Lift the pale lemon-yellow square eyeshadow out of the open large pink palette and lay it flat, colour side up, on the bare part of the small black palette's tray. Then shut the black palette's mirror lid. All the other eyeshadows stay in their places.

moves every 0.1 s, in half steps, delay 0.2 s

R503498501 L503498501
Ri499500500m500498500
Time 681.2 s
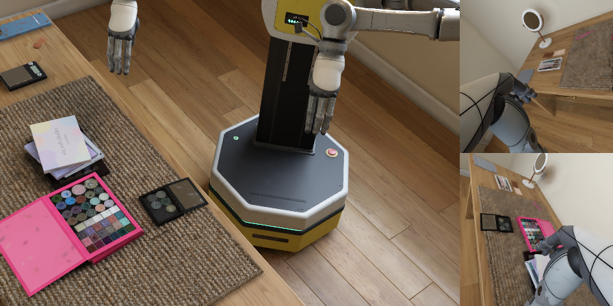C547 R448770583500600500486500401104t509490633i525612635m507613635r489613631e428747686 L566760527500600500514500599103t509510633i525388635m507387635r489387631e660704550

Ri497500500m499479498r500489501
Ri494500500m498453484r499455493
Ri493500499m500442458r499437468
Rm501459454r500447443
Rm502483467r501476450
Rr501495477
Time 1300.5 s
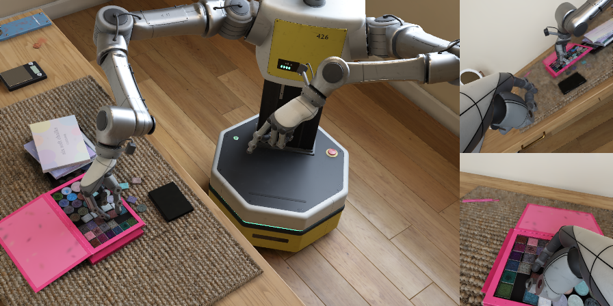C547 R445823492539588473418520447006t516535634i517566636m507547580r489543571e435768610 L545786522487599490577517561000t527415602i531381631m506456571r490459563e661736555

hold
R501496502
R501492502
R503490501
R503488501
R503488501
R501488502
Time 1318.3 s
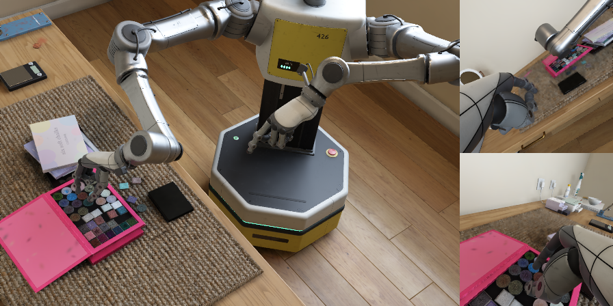C547 R428818503469590470413487547017t515527634i516574635m507547581r489543571e447765592 L545786522487599490577517561000t527415602i531381631m506456571r490459563e661736555

R506492515510464504500
R507490517509466505500
R506492519509466505500
R507494521510464504500
R507494521510464504500
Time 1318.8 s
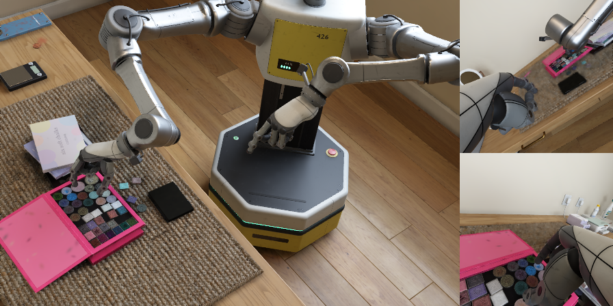C547 R430816507475592469403479515031t513519634i516583636m507547580r489543571e441761603 L546786522486599490577517561000t527415602i531381631m506456571r490459563e661736555

R508494520510466504500
R508496520510466504500
R508496520509464505500
R507498523509464505500e484490541
R507498523510466504500
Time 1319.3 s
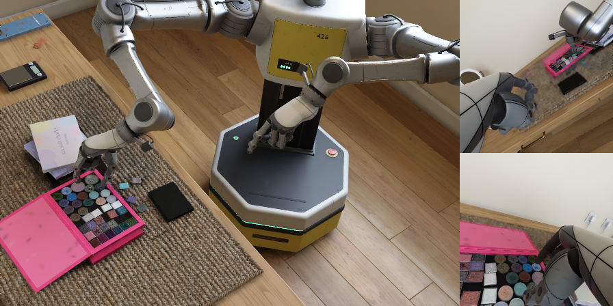C547 R432815512480594471405474481031t513518634i516583636m507547580r489543571e435759614 L546786522486599490577517561000t527415602i531381631m506456571r490459563e661736555

R509498522510466504500
R507500523510464504500
R506502519510464504500
R507502517509466505500
R507504517506474504500
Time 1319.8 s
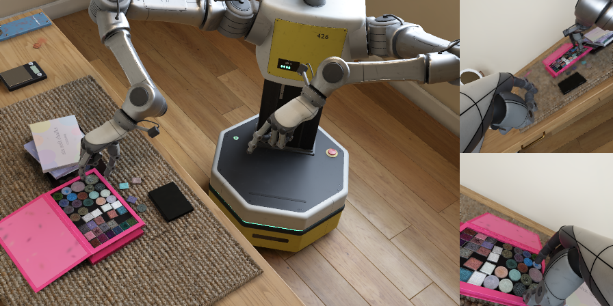C547 R433816517485596475418473449031t513518634i516583636m507547580r489543571e431758626 L545786522487599490577517561000t527415602i531381631m506456571r490459563e661736555

R506508515504484500500
R504512509502492499500
R502514506
R502510504
R503502501500500500500
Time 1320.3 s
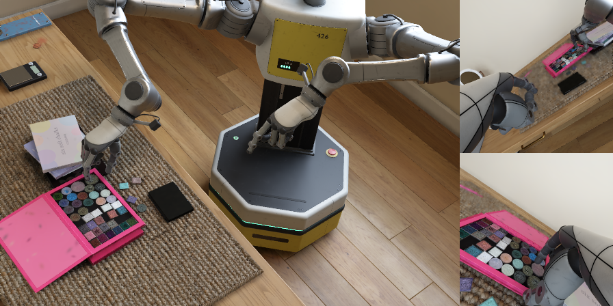C547 R434819520486596477427474437031t513518634i516583636m507547580r489543571e430758631 L546786522487599490577517561000t527415602i531381631m506456571r490459563e661736555

hold
hold
R500502500
R498510501
R497514499
R497512499
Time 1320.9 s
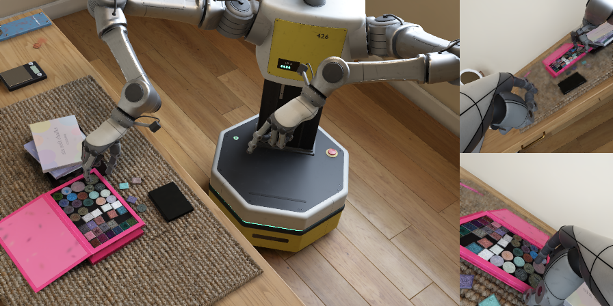C547 R434821520486596477427474437031t513518634i516583636m507547580r489543571e429759631 L546786522487599490577517561000t527415602i531381631m506456571r490459563e661736555

R498510501
R498506501
hold
R501498497
R503496497
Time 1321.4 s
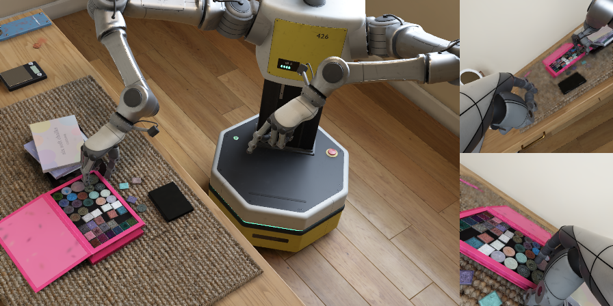C547 R433824520486596477427474437031t513518634i516583636m507547580r489543571e429760630 L545786522487599490577517561000t527415602i531381631m506456571r490459563e661736555

R503496497
hold
R501498497
Rt500500499
R501498497
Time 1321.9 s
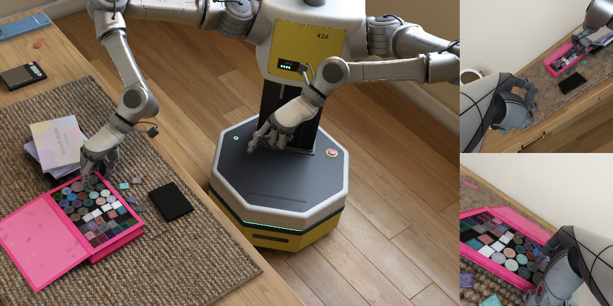C547 R433824519487596477427474437031t513518634i516583636m507547580r489543571e430760629 L546786522487599490577517561000t527415602i531381631m506456571r490459563e661736555

R501498497
R501498497t500502500
R501496497
R501496497
R501498497t501504500
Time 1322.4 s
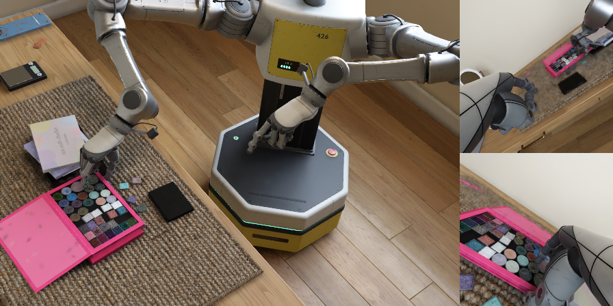C547 R433824518487596477427475437033t513516634i516583636m507547580r489543571e430760628 L546786522487599490577517561000t527415602i531381631m506456571r490459563e661736555

R499498498e504496490
Rt501505500
R502498499
hold
hold
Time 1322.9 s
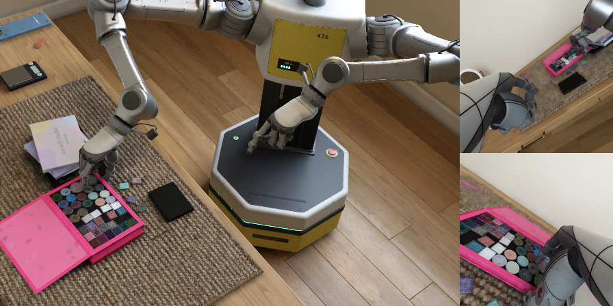C547 R433824517486596477427475437032t513517634i516583636m507547580r489543571e430759628 L546786522487599490577517561000t527415602i531381631m506456571r490459563e661736555

R503498503
R508498503499498503500
R516496498
R523494488
R534496471t500499500
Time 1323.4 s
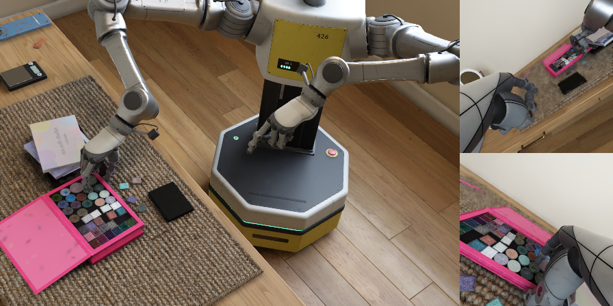C547 R434824517486596476428474436029t514520634i516583636m507547580r489543571e430760627 L545786522487599490577517561000t527415602i531381631m506456571r490459563e661736555

R542498455t500498500
R548498448
R544498449
R532498463t500499500
R516498476e515500468
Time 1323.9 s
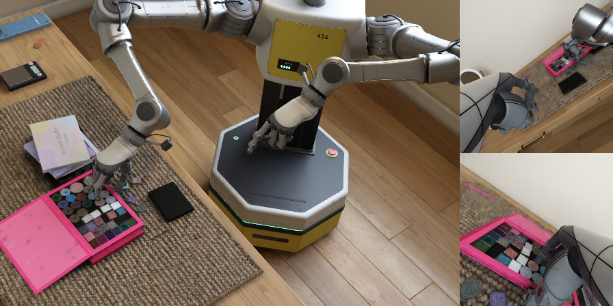C547 R445824505486596476427474436030t513519634i516583636m507547580r489543571e434761614 L546786522487599490577517561000t527415602i531381631m506456571r490459563e661736555

R508498488
R502496495
hold
R502498499
R501498497
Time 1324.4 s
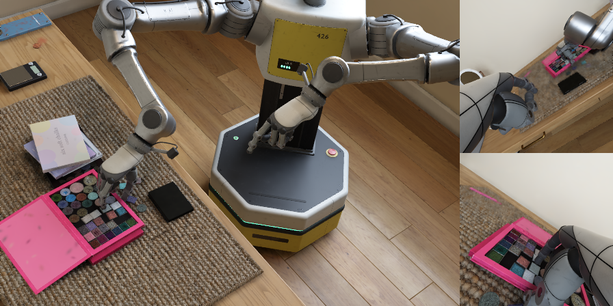C547 R447824502486596476427474436032t513517634i516583636m507547580r489543571e436761610 L546786522487599490577517561000t527415602i531381631m506456571r490459563e661736555

R501498497
R501498497t500502500
R501498497
R501498497t501503500
R501498497t501504500
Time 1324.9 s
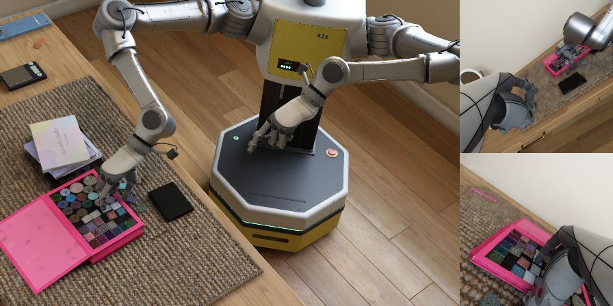C547 R447824501486596476428474436033t513516634i516583636m507547580r489543571e437761610 L546786522487599490577517561000t527415602i531381631m506456571r490459563e661736555

R501498497
R501498497t501504500
R501498497
R501498497
hold
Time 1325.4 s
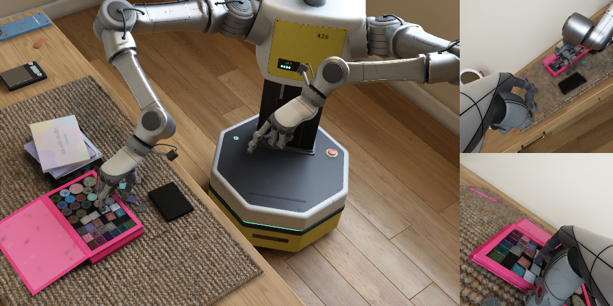C547 R446824500486596476427474436032t513517634i516583636m507547580r489543571e437762609 L546786522487599490577517561000t527415602i531381631m506456571r490459563e661736555

Rt501503500
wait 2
R502496499
R503496497
hold
R502498499
R501498497
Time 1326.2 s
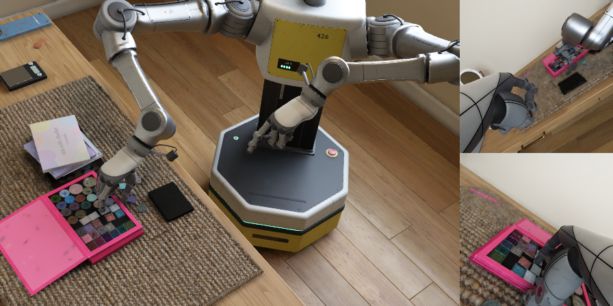C547 R447824499486596476428474436031t513518634i516583636m507547580r489543571e437762608 L546786522487599490577517561000t527415602i531381631m506456571r490459563e661736555

hold
R503498497
hold
hold
R502498499
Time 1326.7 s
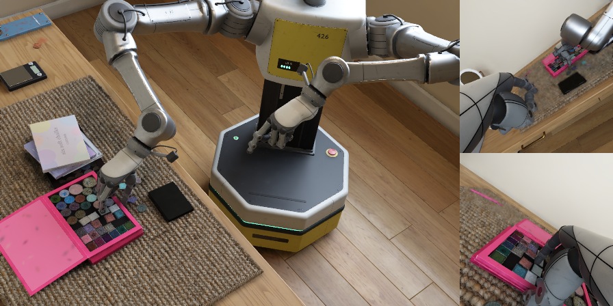C547 R447824498486596476428474436031t513518634i516583636m507547580r489543571e438762607 L546786522487599490577517561000t527415602i531381631m506456571r490459563e661736555

R503498497
R503498497
hold
hold
R503498503500504500500
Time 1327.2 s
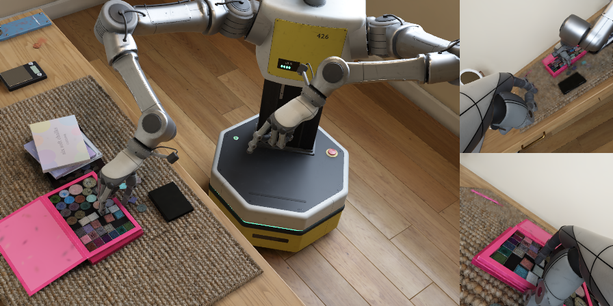C547 R447824498486596476427474436031t513518634i516583636m507547580r489543571e438762607 L546786522487599490577517561000t527415602i531381631m506456571r490459563e661736555

R504496505499508498500
R507492506
R506488504
R503482503t500499500
R502480504t500498500
R502484504
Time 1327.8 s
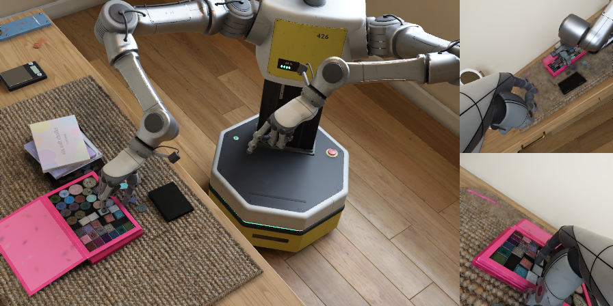C547 R448822498486596476425474439029t514520634i516583636m507547580r489543571e438761607 L545786522487599490577517561000t527415602i531381631m506456571r490459563e661736555

hold
Rt500499500
hold
R503496501t500502500i500498500
R503486497500502500500t501505500i500495500
R502476495500506500500t501509500i500491500
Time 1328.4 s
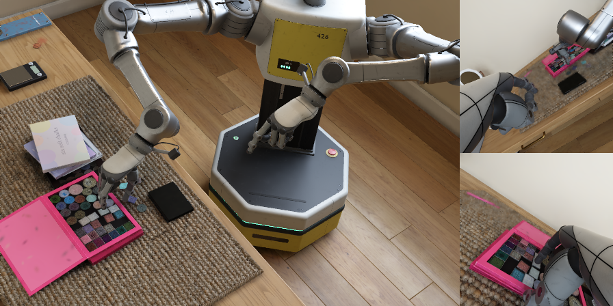C547 R448820499486596477425474439031t513518634i516583636m507547580r489543571e438760607 L545786522487599490577517561000t527415602i531381631m506456571r490459563e661736555

R502478495495516498500t502510500i500489500
R501486497492528497500t502510500i500489500e517496473
R501494497490534496500t501509500i500494500
R501494497490534496500t500503500i500495500
R500496496490534496500t500503500
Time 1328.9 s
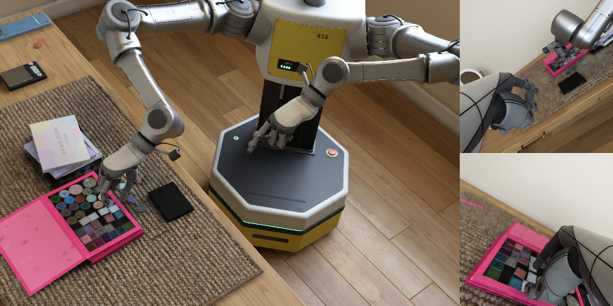C547 R448817497484595474415474455010t515532634i516569636m507547580r489543571e441759603 L546786522487599490577517561000t527415602i531381631m506456571r490459563e661736555

R500496496490536496500t500502499i501494499m500500499
R500498496490536496500t501510497i502488496m500500497r500500498
R500498496490534496500t500499500i500499500m499500500r500500501
R500498496490534496500t500498501i499504501m500500501r500500501e528504463
R500498496490534496500r500500501
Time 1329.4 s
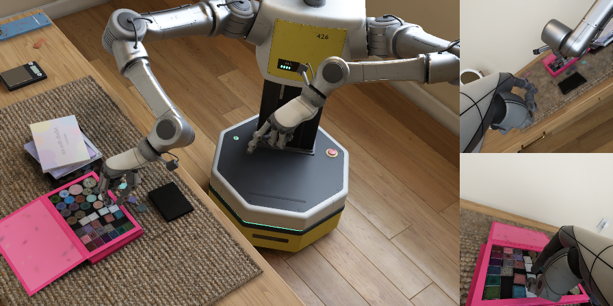C547 R447816495480594471404476487000t517539633i518559633m507547578r489543570e446762595 L546786522487599490577517561000t527415602i531381631m506456571r490459563e661736555

R502498495490534496500
R500500494490534496500
R500502494491534495500
R500504494491534495500
R500506494490536496500
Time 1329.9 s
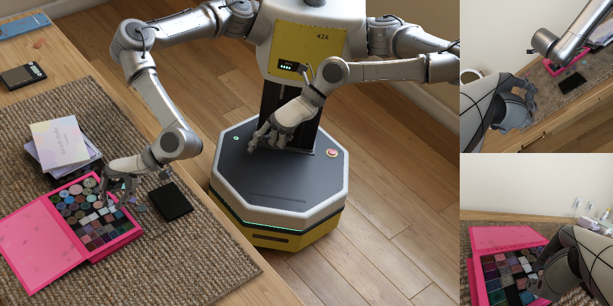C547 R446817493476592469404481520006t516534634i517566635m507547580r489543571e452764587 L546786522487599489577517561000t527415602i531381631m506456571r490459563e661736555

R500506494490536496500
R500506494490534496500
R500506496490532496500e534516467
R501506497492528497500
R501504497495522498500
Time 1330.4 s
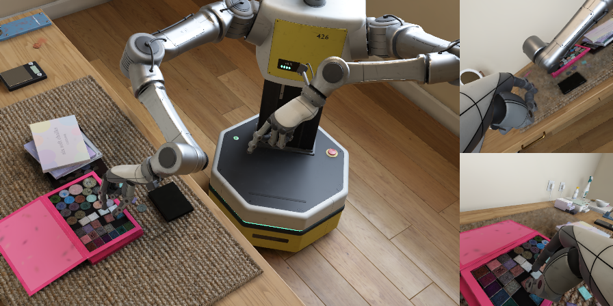C547 R445819491470590469415489551006t516534634i517566635m507547580r489543571e460769579 L546786522487599489577517561000t527415602i531381631m506456571r490459563e661736555

R499510498497512499500
R500512500
R501508502
hold
hold
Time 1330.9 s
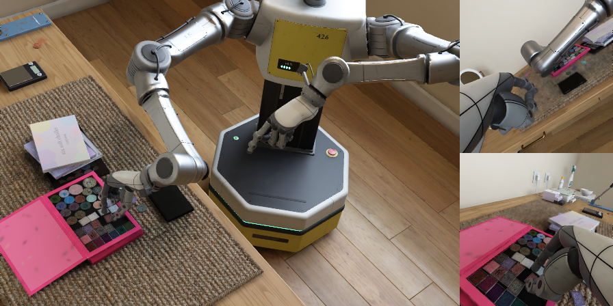C547 R445822490468590470420492560006t516534634i517566635m507547580r489543571e463771576 L546786522487599490577517561000t527415602i531381631m506456571r490459563e661736555

hold
hold
hold
R502498504
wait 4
R503500501
hold
R501500502
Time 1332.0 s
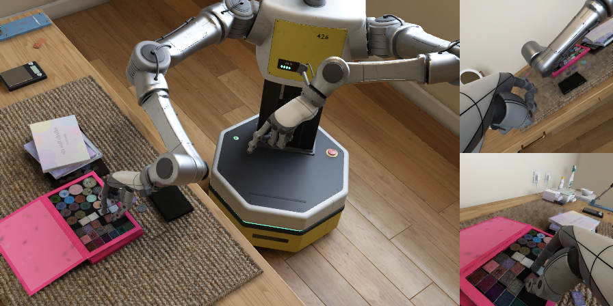C547 R445822491468590470420492560006t516534634i517566635m507547580r489543571e463771576 L546786522487599490577517561000t527415602i531381631m506456571r490459563e661736555

hold
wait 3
R503498503
hold
hold
R501498502
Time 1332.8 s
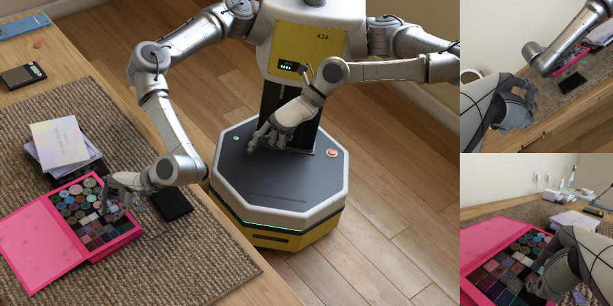C547 R445823491468590470420492560006t516534634i517566635m507547580r489543571e462771576 L546786522487599490577517561000t527415602i531381631m506456571r490459563e661736555

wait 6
R502498504
hold
hold
R499498503
hold
hold
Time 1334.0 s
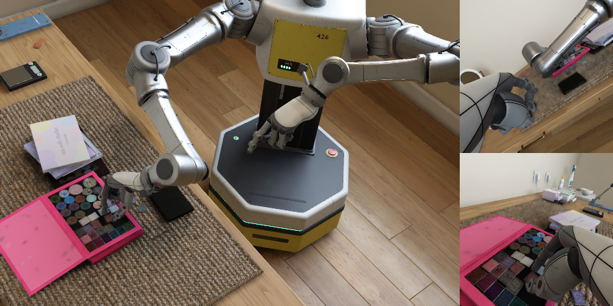C547 R445823491468590470420492560006t516534634i517566635m507547580r489543571e462772577 L546786522487599490577517561000t527415602i531381631m506456571r490459563e661736555

R502496504
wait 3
R501498502
hold
R500498504
hold
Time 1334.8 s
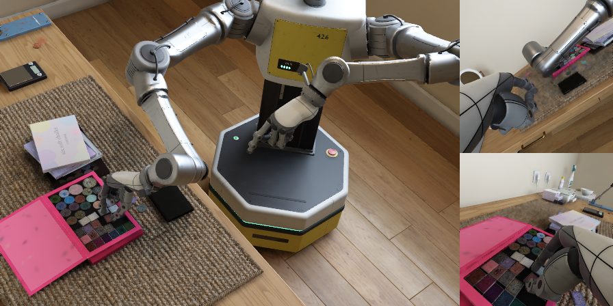C547 R444823491468590470420492560006t516534634i517566635m507547580r489543571e462772577 L546786522487599490577517561000t527415602i531381631m506456571r490459563e661736555

hold
hold
hold
hold
R500496504
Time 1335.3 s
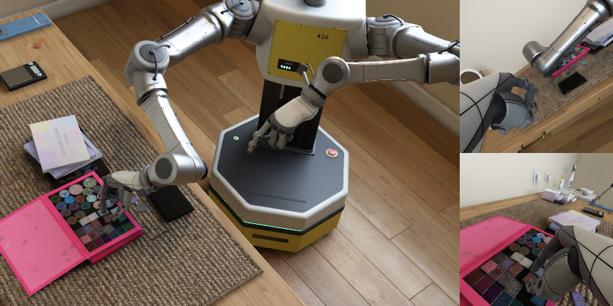C547 R444823491468590470420492560006t516534634i517566635m507547580r489543571e462772577 L546786522487599490577517561000t527415602i531381631m506456571r490459563e661736555

hold
hold
R503498501
hold
hold
hold
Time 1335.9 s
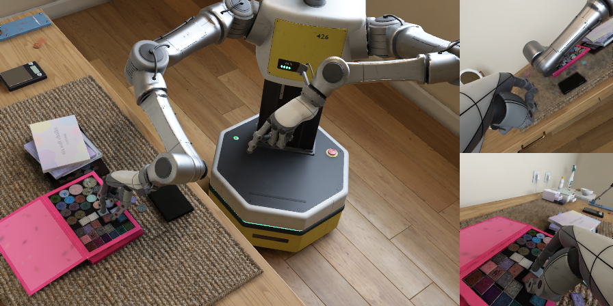C547 R444823492468590470420492560006t516534634i517566635m507547580r489543571e461772577 L546786522487599490577517561000t527415602i531381631m506456571r490459563e661736555

hold
R503496501
R503492501
R503486501
R501484502
R501484502
R501488502
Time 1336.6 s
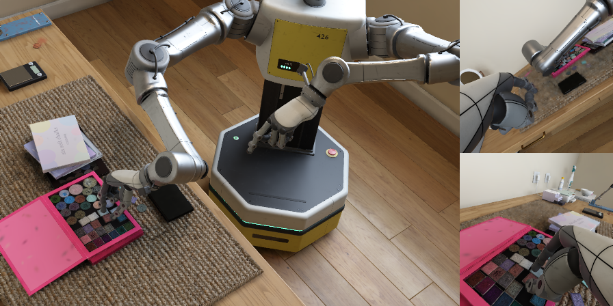C547 R444821491468590470420492560006t516534634i517566635m507547580r489543571e462771577 L546786522487599490577517561000t527415602i531381631m506456571r490459563e661736555

hold
hold
hold
R503496503499490498500
R502496506498480496500e479490517
R500494506500474494500
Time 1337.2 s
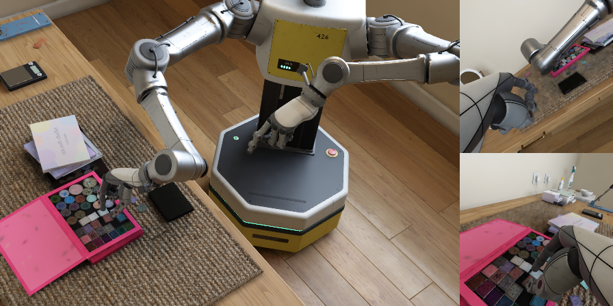C547 R444820491468590470420492559006t516534634i517566635m507547580r489543571e461770578 L546786522487599490577517561000t527415602i531381631m506456571r490459563e661736555

R500494506501468491500
R502496504500464489500
R500496504498464490500
R502494506499464492500
R502494506499464492500e468492539
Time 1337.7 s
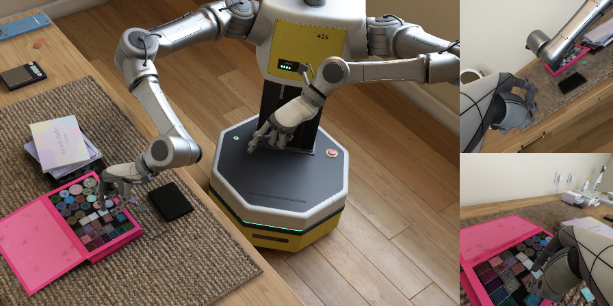C547 R445820492484591463406498535006t516534634i517566635m507547580r489543571e451767588 L546786522486599490577517561000t527415602i531381631m506456571r490459563e661736555

R502494504499462492500
R500496504501462491500
R502498504500464489500
R502496504498464490500
R502496504499464492500
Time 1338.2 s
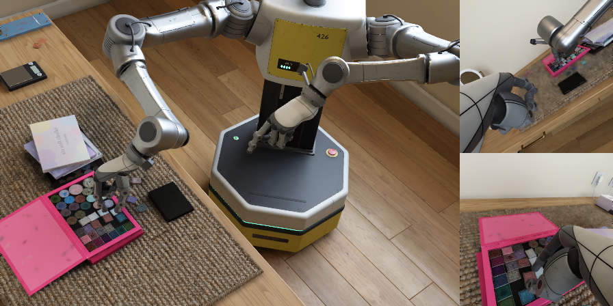C547 R446819492504592461400505501006t516534634i517566635m507547580r489543571e442765599 L545786522486599490577517561000t527415602i531381631m506456571r490459563e661736555

R500498504499464492500e482494531
R501500502498464490500
R502500504500464489500
R502502504501464491500
R501500502499466492500
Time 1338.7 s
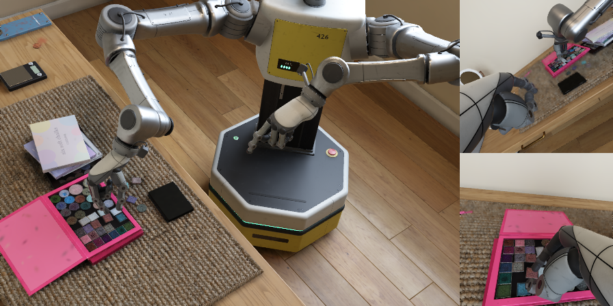C547 R447820493524591465406513468006t516534634i517566635m507547580r489543571e437764607 L546786522487599490577517561000t527415602i531381631m506456571r490459563e661736555

R501498502499470492500
R501498502500476494500
R503498501498484496500
R503498501498488496500
hold
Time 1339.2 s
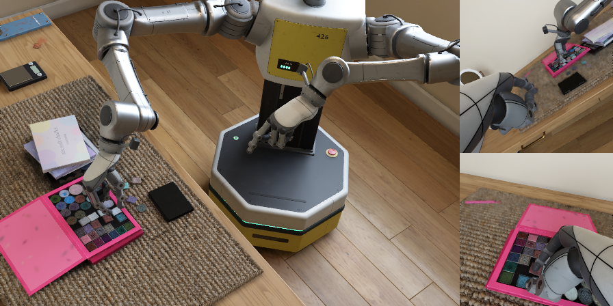C547 R447820493539589474419519444006t516534634i517566635m507547580r489543571e435765611 L545786522487599490577517561000t527415602i531381631m506456571r490459563e661736555

hold
hold
R490498502
R477498501
R465498499
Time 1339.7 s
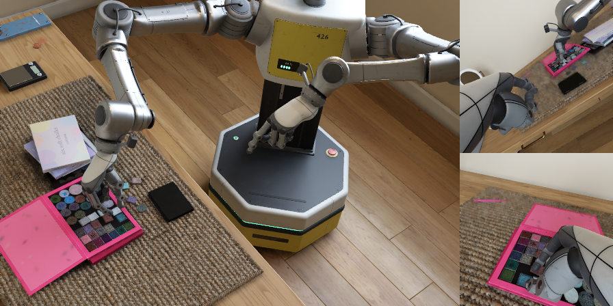C547 R447820493541588475422520441006t516534634i517566635m507547580r489543571e435765611 L546786522487599490577517561000t527415602i531381631m506456571r490459563e661736555

R461498499
R462496498
R471496499
R480496499
R487496499
